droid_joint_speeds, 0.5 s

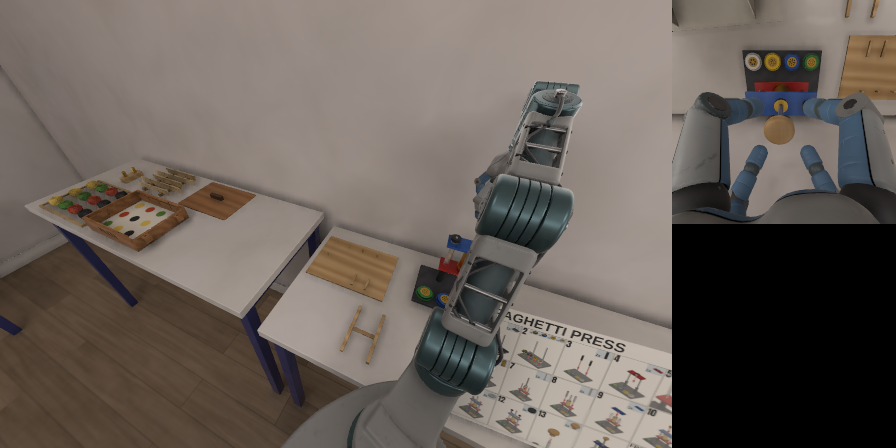R joints 69 -13 14 65 -1 101 -51, 329 -465 364, 0 -1 -100, 100 -7 0, 70, tips 0 -44 158, 44 0 158, 0 44 158, -44 0 158. Torso joints 577. Base. Camera 18 127 759, 70 -32 -64, -41 -91 0

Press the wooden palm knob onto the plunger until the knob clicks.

[-0.06, -0.10, -0.51, 0.52, 0.00, 0.00, 0.16, 0.56, 0.000, 0.000, 0.000, 0.000, 0.000, 0.000, 0.000, 0.000, 0.000, 0.000, 0.000, 0.000, 0.000, 0.000, 0.000, 0.000]
